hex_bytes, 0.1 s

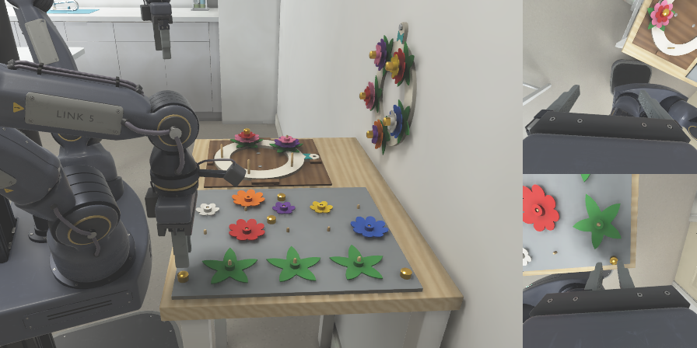R -120 417 521, 0 100 0, 6 0 -100, 26. L -263 221 1135, 0 100 0, 37 0 -93, 110. Base. Camera 473, 1 47 89, 100 -1 0

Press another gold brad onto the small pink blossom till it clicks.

7FA80C82D800800800C25800800800800800800000800800800
